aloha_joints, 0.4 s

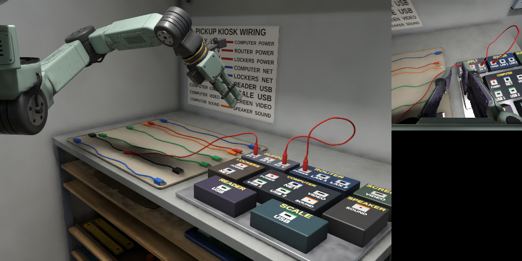R joints -41 107 70 125 106 85 -76, 714 -187 1021, 67 -13 -73, -19 -98 0, 22. Torso joints 614. Base. Camera 6 -833 1207, 64 71 -28, 74 -67 -1
[-0.720, 1.864, 1.221, 2.174, 1.854, 1.490, -1.326, 0.18, 0.614, 0.000, 0.000, 0.000]

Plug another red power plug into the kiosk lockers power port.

[-0.888, 1.804, 1.039, 2.090, 1.503, 1.562, -0.879, 0.22, 0.614, 0.000, 0.000, 0.000]
